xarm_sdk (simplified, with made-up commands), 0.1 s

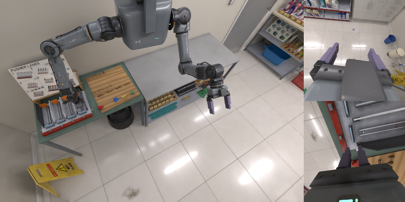R 137 -632 969, -3 -3 -100, -99 -15 4, 24. L 675 219 1427, 78 0 -62, 0 -100 0, 94. Base. Camera 853 -270 2075, -46 20 -87, 33 94 4
right.set_servo_cartesian([136.9, -632.5, 968.7, 178.0, -1.5, -81.5])
right.set_gripper_position(215)
left.set_servo_cartesian([674.7, 218.7, 1426.7, 179.9, -51.6, -0.1])
left.set_gripper_position(850)
base.move(0.0, 0.0, 0.0)

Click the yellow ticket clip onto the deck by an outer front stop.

right.set_servo_cartesian([127.9, -582.1, 971.8, 173.3, -4.6, -80.7])
left.set_servo_cartesian([674.6, 219.6, 1427.0, 180.0, -51.5, -0.1])
